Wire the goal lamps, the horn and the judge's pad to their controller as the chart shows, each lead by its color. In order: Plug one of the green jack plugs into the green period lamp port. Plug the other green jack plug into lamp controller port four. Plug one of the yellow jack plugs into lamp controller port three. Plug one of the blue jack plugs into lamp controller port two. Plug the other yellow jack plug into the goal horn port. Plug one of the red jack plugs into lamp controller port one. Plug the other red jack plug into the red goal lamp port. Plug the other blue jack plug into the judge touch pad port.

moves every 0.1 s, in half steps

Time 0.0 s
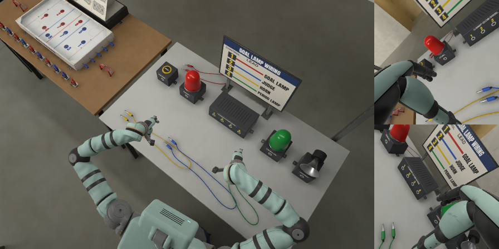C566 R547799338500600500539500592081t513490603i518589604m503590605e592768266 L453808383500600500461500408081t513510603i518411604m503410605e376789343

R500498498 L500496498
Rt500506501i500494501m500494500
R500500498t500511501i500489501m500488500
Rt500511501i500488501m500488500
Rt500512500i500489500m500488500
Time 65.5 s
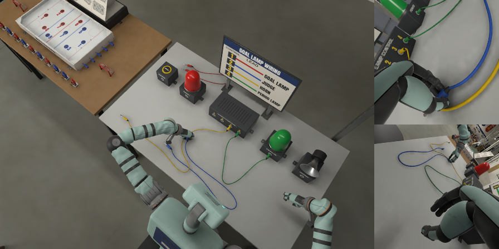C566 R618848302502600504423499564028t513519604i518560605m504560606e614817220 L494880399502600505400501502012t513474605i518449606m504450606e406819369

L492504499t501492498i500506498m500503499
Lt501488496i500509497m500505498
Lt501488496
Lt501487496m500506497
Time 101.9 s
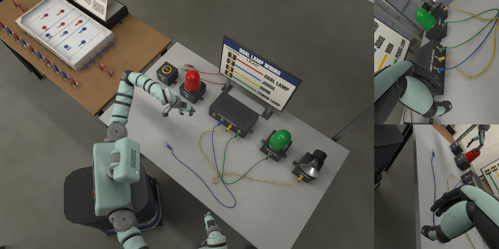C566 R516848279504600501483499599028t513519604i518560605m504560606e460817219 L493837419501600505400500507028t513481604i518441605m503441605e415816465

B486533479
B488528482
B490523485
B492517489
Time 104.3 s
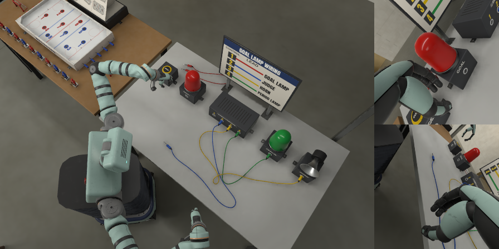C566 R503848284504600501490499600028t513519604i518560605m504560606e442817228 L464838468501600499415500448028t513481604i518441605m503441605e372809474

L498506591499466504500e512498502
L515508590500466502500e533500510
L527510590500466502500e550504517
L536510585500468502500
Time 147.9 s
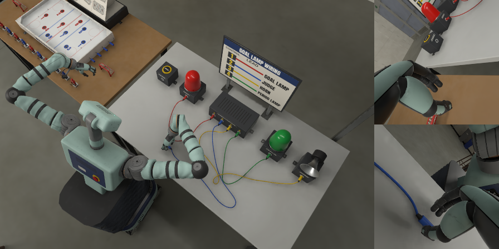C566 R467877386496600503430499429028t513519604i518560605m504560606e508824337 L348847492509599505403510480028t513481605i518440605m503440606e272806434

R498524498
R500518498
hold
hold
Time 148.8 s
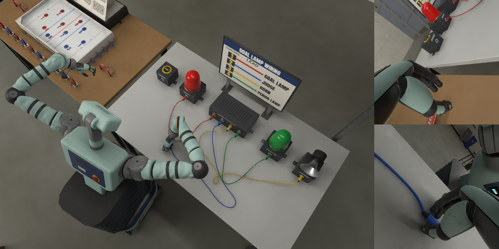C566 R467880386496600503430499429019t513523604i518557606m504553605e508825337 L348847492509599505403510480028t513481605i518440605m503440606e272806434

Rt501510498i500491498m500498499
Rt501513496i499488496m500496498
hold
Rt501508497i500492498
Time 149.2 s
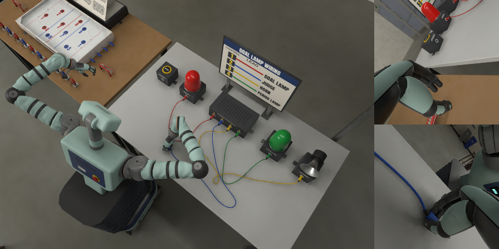C566 R467881386496600503430499429009t513530603i517552604m504552604e508825337 L348847492509599505403510480028t513481605i518440605m503440606e272807434

hold
hold
Rt500509497m500496499
R502502498
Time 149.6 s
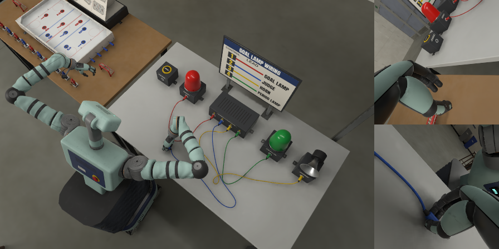C566 R467881386496600503430499429010t513530603i518552605m504552605e508825337 L348847492509599505403510480028t513481605i518440605m503440606e272807434

hold
R502500498
R502482498
R500460502
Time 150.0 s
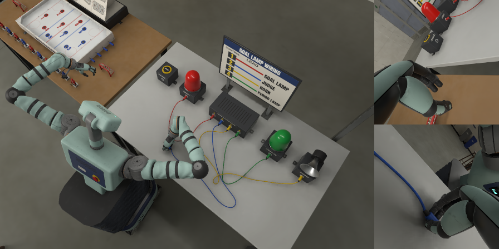C566 R467879386496600503430499429009t513529603i518551605m504551605e508825337 L348847492509599505403510480028t513481605i518440605m503440606e272807434

R494442511500510500500
R488436524500524500500
R480446545500530500500
R475464563500532500500e504500549
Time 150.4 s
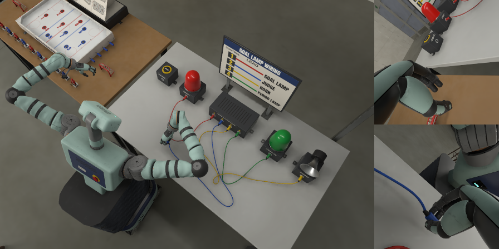C566 R465867392496600504420499440009t513529603i518551605m504551605e508822340 L348847492509599505403510480028t513481605i518440605m503440606e272806434

R471480572500534500500e500502559
R469490574502536500500e500512557
R469494574502536502500e499516555
R469496576502534502500
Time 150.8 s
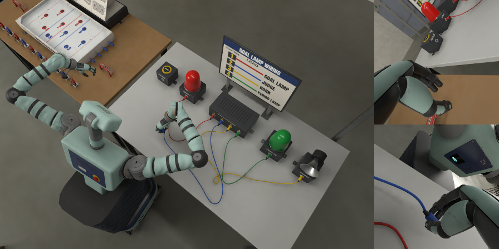C566 R459865407498600504409499459009t513529603i518551605m504552605e508824352 L348847492509599505403510480028t513481605i518440605m503440606e272807434

R469496576502534500500
R469500574502536500500
R469498576502536500500
R469498576502534500500t502510497m500495498
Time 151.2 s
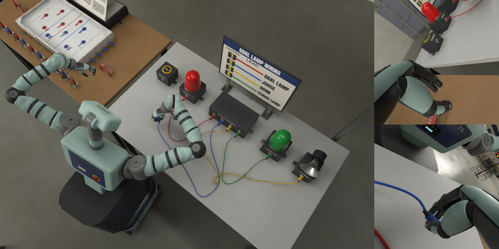C566 R452865426498600504401499488009t513529603i518551605m504552605e506827365 L348847492509599505403510480028t513481605i518440605m503440606e272806434

R471498576502534500500
R471496576504536499500
R469496574504536501500
R469498574502534500500
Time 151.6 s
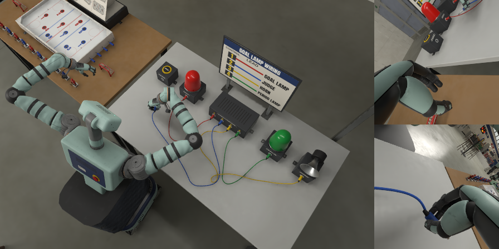C566 R445865443500600504401499514009t513529603i518551605m504551605e501828376 L348847492509599505403510480028t513481605i518440605m503440606e272806433

R471498576502534500500
R471498576502536500500
R473500576504536499500
R476502577504534499500
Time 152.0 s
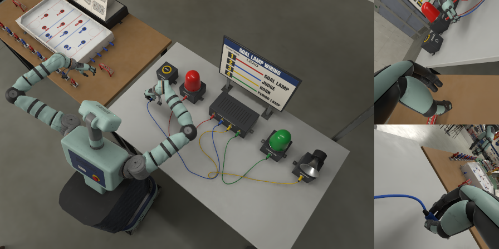C566 R439865461501600504408499539009t513529603i518551605m504551605e495828388 L348847493509599505403510480028t513481605i518440605m503440606e272806433

R487506577502534500500
R499512577502534500500
R511518567504528499500
R519520554504522499500
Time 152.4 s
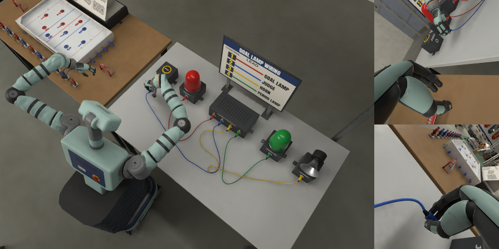C566 R438867476502600504418499557009t513529603i518551605m504551605e487829397 L348847493509599505403510480028t513481605i518440605m503440606e272806433

R524516539
R522514526
R514508513
hold
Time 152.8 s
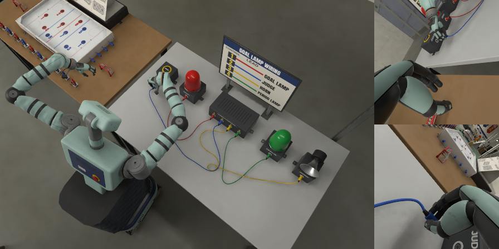C566 R443871484502600505422499563009t513529603i518551605m504551605e484831400 L348847493509599505403510480028t513481605i518440605m503440606e272806433

hold
hold
R507496505500498500500
R516494513498496502500
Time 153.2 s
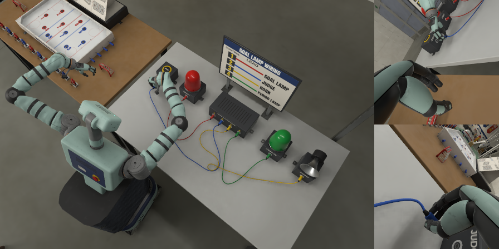C566 R443871485502600505422499562009t513529603i518551605m504551605e484831400 L348847492509599505403510480028t513481605i518440605m503440606e272806433

R516494513498496502500
R510494510500496502500
R509496508
R508496503
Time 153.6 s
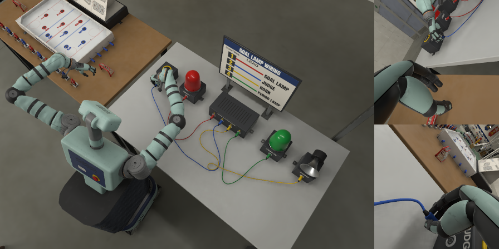C566 R446871488501600504420499560009t513529603i518551605m504551605e481832403 L348847493509599505403510480028t513481605i518440605m503440606e272806433

R506496503
R505496505
R505496505
R506496503
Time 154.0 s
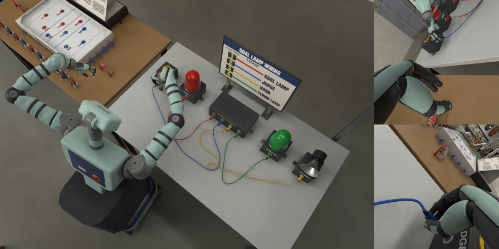C566 R447871490501600504420498560009t513529603i518551605m504551605e479832404 L348847492509599505403510480028t513481605i518440605m503440606e272806433

hold
hold
hold
hold
R504498501t500514495i499492497m500494497
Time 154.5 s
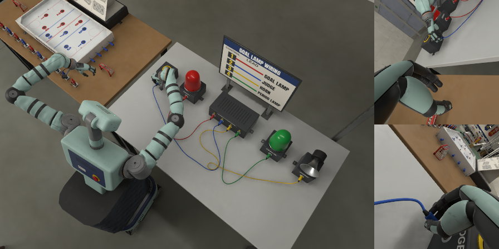C566 R448871490501600504420499560009t513529603i518551605m504551605e479832404 L348847492509599505403510480028t513481605i518440605m503440606e272806433

R509498506t502526488i499483493m500490495
R509498506t505535479i498476489m501486493
R511498506i498476488m501486493
R515498507t504536478i497475487m500485492
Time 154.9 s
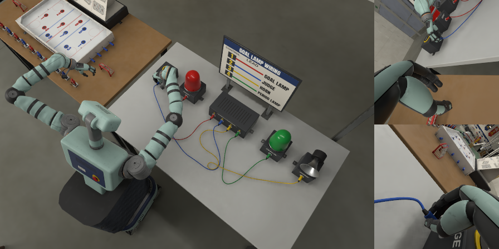C566 R450871492501600504420498560007t515531603i519550605m506550604e477832406 L348847492509599505403510480028t513481605i518440605m503440606e272806433

R515500509t503535478m499485493
R515500509
R517498509500500498500
R516500511
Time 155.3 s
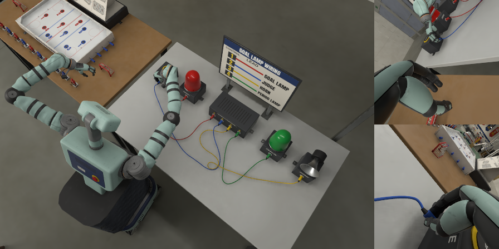C566 R451871493501600503419499559007t516531603i519551605m509550605e474832408 L348847492510599505403510480028t513481605i518440605m503440606e272806434

R518500513
R518500513
R515498509
R511498504t502535478i497474486m495486493
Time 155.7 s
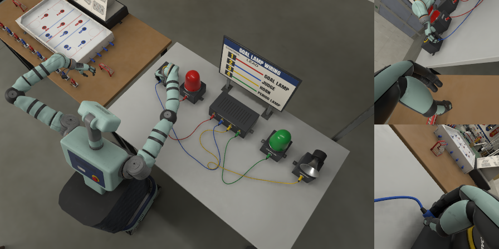C566 R452871495501600503419499559007t517531603i519551605m509551605e470832410 L348847492510599505403510480028t513481605i518440605m503440606e272806434

hold
hold
R506500499
R503500496
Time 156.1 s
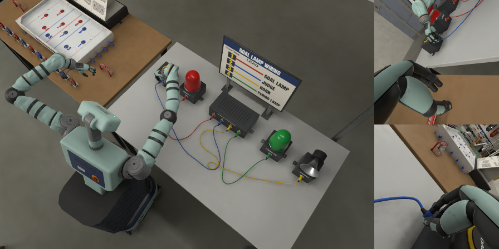C566 R452871495501600503419499559006t517531603i519551605m501550604e470832410 L348847492510599505403510480028t513481605i518440605m503440606e272806434

R499498496
R497498493
hold
hold
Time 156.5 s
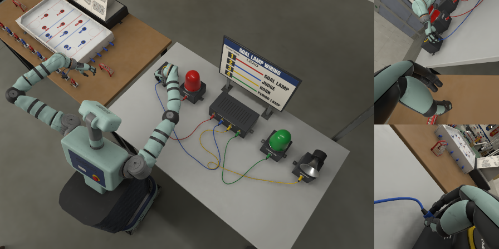C566 R452871495502600504420499559006t516531603i518550605m501550604e472831409 L348847493509599505403510480028t513481605i518440605m503440606e272806434

Rt502527486i498480491m503490496
Rt501510497i499493498m501497499
Rt500499500i500501500m499500500
Rt500499500i500501500m499501500
Rt500499499i500502499m499502499
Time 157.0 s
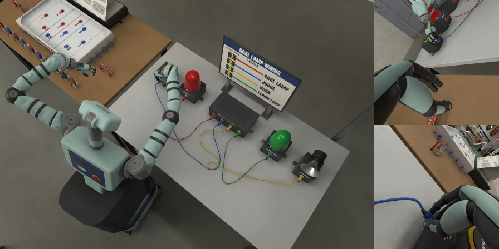C566 R452871495502600503420499560011t516528604i518552605m501551605e472831409 L348847493509599505403510480028t513481605i518440605m503440606e272806433

Rt500499500i500502500m500503500
Rt500495500i500506500m500506500
Rt498491500i500507500m500510500
Rt498492501i500505500m502510501
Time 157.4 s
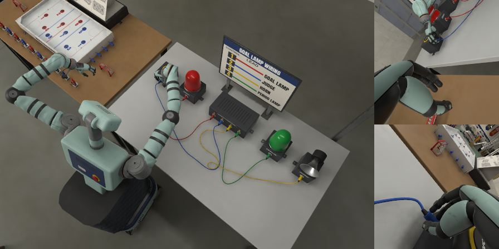C566 R452871495502600503420499560020t515524604i518557605m501556604e472831409 L348847492509599505403510480028t513481605i518440605m503440606e272806433

Rt498495501m502505501
Rm502500501
Rt499500500i499500500m501498500
Rt499500500
hold
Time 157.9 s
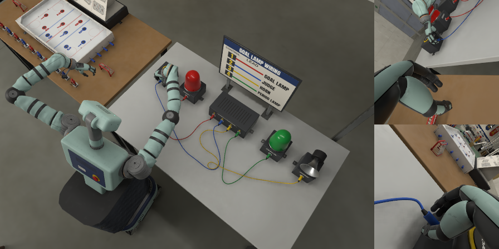C566 R452871495502600503420499560028t513519604i518559605m503560605e472831409 L348847492509599505403510480028t513481605i518440605m503440606e272806433

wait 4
R501496494
hold
hold
R499498494
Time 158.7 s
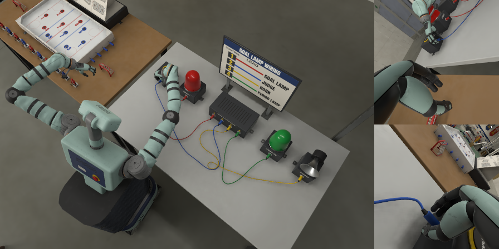C566 R452871495502600503420499560028t513519605i517559605m503560605e472831409 L348847492509599505403510480028t513481605i518440605m503440606e272806433

R499494494t500497500i500503500m500503500
R496480489t500491500i500509500m500508500
R489462482t500486500i500514500m500513500
R479444470t500483500i500517500m500516500
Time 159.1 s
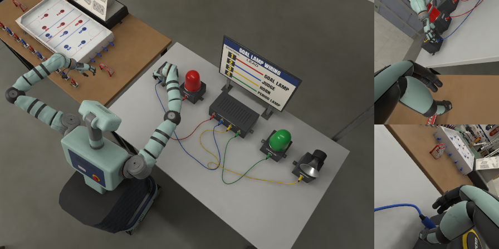C566 R450865493502600504420499560048t513509605i517570605m503570605e474829407 L348847493509599505403510480028t513481605i518440605m503440606e272806433

R469434458t500486500i500513500m500513500
R459436444
R452444435
R447454430
